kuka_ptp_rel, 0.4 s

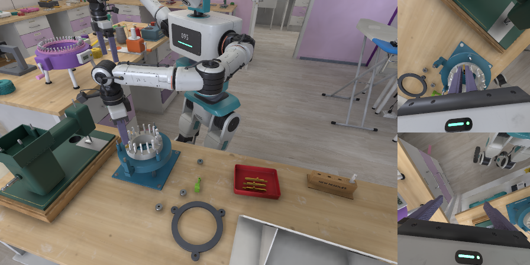R joints -16 126 26 113 -55 82 -146, 375 -332 303, 0 0 -100, 0 100 0, 128. L joints 91 25 -88 70 90 -92 -148, 563 156 171, -1 0 -100, -22 -98 0, 10. Torso joints 368. Base. Camera 744 759 685, -52 -57 -64, -75 66 2

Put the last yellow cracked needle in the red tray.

L: PTP_REL {A1 0.21, A2 0.05, A3 0.14, A4 0.09, A5 0.03, A6 -0.16, A7 0.05}
L: GRIP(0.0)
